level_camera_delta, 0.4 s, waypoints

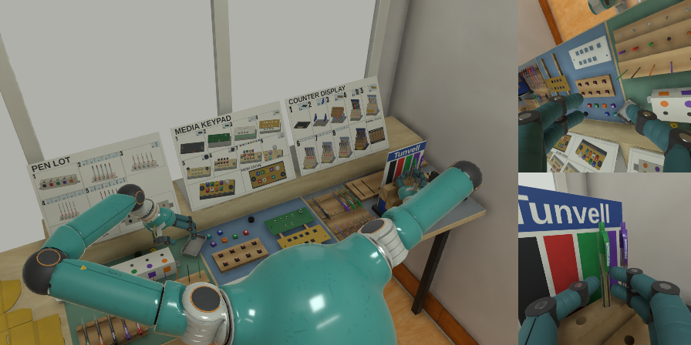R 552 1096 1345, 22 -2 97, 97 2 -22, 12, tips 0 -15 145, 12 14 146, -12 14 146. L -223 1024 966, 44 86 23, -88 47 -7, 50, tips 0 34 145, 12 -33 147, -12 -32 146. Base. Camera 1259, 0 63 78, 100 0 0

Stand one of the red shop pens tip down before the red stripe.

R484502458493500520502t500499501i500501500m500500501 L500500500500500500501t500500500i500501500m500500500 B500500500
